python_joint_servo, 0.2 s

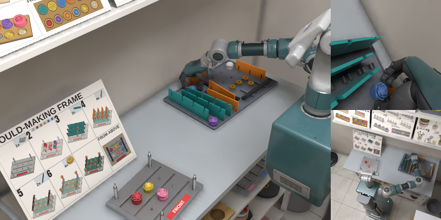R joints 83 55 -95 79 77 -42 1, 670 -297 35, 7 -17 -98, 90 44 -1, 42, tips 15 18 124, 23 75 125, 6 75 125, -10 41 66, -22 39 60. Torso joints 672. Base. Camera -220 868 1034, 53 -59 -61, -75 -66 -1
arm.servo_j([1.454, 0.955, -1.661, 1.373, 1.346, -0.736, 0.009])
arm.gripper.move(0.042)
arm.move_thumb(0.015, 0.018, 0.124)
arm.move_index(0.023, 0.075, 0.125)
arm.move_middle(0.006, 0.075, 0.125)
arm.move_ring(-0.010, 0.041, 0.066)
arm.move_little(-0.022, 0.039, 0.060)
torso.move(0.672)
base.move(0.000, 0.000, 0.000)

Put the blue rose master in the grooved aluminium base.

arm.servo_j([1.437, 0.951, -1.662, 1.367, 1.336, -0.718, 0.014])
arm.move_ring(-0.010, 0.041, 0.067)
arm.move_little(-0.021, 0.039, 0.060)
